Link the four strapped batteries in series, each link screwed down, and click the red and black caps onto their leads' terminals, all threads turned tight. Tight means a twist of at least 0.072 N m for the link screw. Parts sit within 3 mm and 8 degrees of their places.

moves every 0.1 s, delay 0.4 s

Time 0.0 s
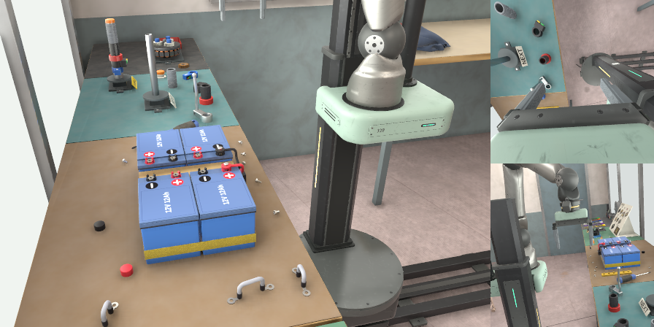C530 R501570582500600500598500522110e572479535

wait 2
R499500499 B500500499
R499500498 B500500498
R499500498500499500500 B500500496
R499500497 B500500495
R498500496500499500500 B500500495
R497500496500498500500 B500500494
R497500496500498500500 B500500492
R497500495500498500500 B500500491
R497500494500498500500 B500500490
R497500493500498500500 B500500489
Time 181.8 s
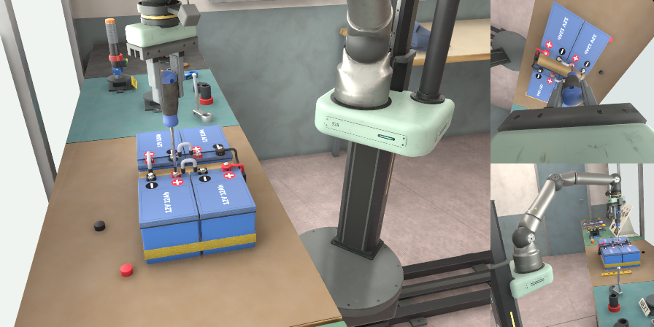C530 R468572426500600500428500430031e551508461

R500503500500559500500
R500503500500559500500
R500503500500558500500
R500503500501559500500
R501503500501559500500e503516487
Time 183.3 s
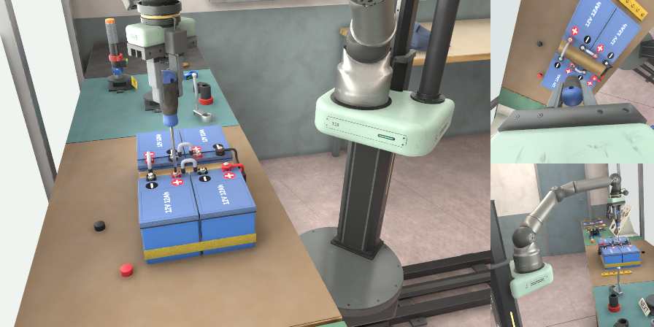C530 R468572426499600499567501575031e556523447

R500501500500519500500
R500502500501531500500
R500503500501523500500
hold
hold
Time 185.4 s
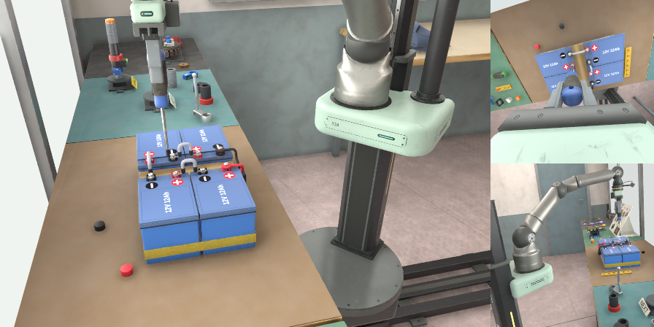C530 R464563425500600500481500598031e550518452

R494500499500445500500
R495499499500445500500
R495499498500445499500
R494500498500445499500
R494501499500446500500
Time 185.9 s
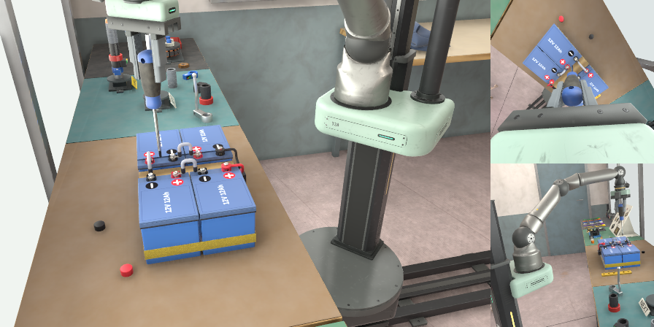C530 R462563424500600500410500543031e545515457

R494501498500447500500
R495503498500449500500
R496509499500462500500
R498513500500477500500
R499513500500489500500
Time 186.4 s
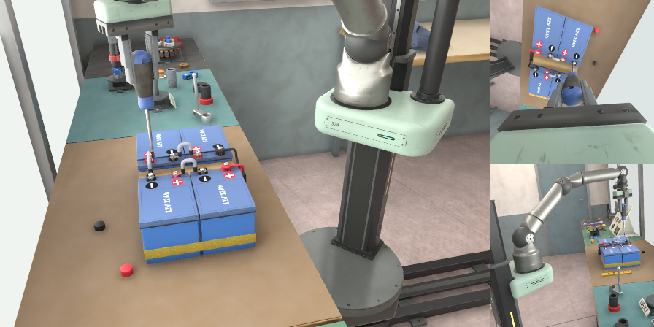C530 R458563423500600500425500434031e540514461

R500510500
R501506500
R500503500500500500500
R500501500
hold
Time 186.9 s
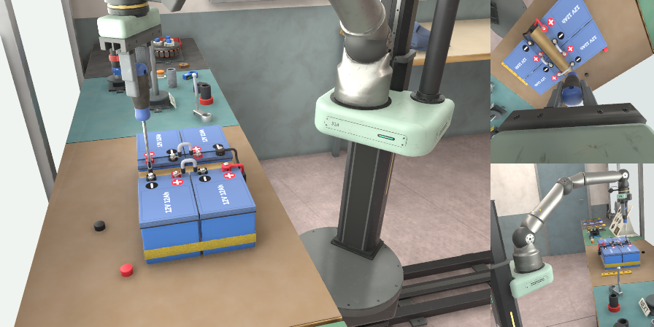C530 R457568423500600500466500406031e538514463

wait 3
R500501500
R500504499
R500506499
R500506500500504500500
R500504500500524500500
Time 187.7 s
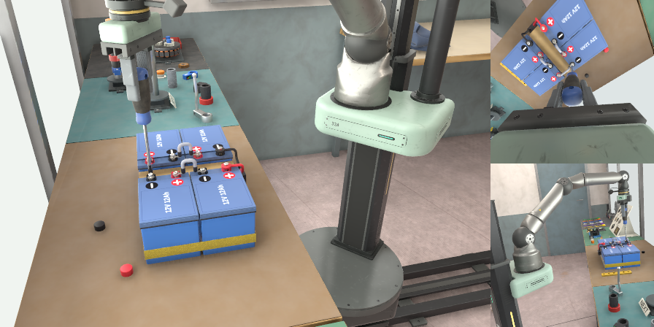C530 R457570423500600500466500406031e538514462

R499504499500546499500e502510490
R499504499500556499500e503512489
R500504499500558500500
R500503499500558500500
R499503499500558500500
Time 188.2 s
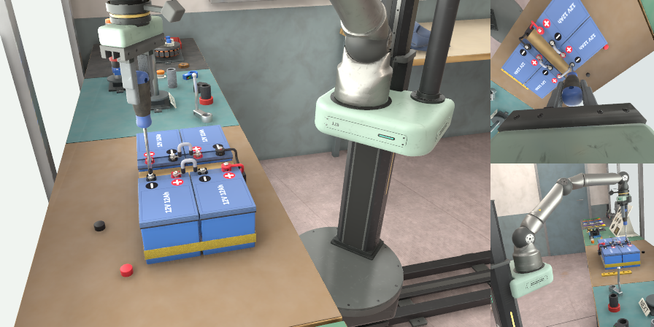C530 R457571423500600500452500412031e539515461

R499503500500558500500
R499503500500558500500
R499503500500558500500
R500503500500559500500
R500503500500558500500
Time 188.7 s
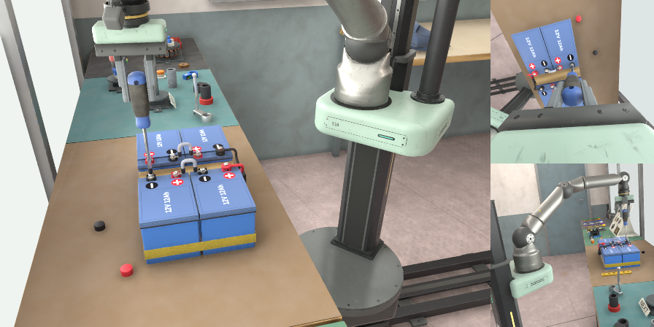C530 R456572423500600500400500490031e540520457

R500503500500558500500
R500503501500558500500
R501503501500558500500
R501503500501558500500
R501503500501558500500
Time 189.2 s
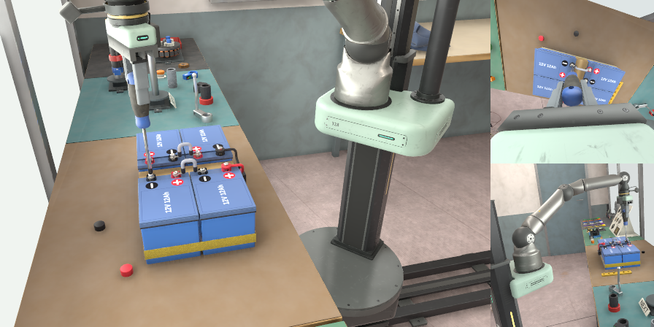C530 R456572423500600500447500585031e540524453

R501503500500558500500
R501503500500558499500
R501503500500558499500
R501503500500558500500
R501503499501558500500
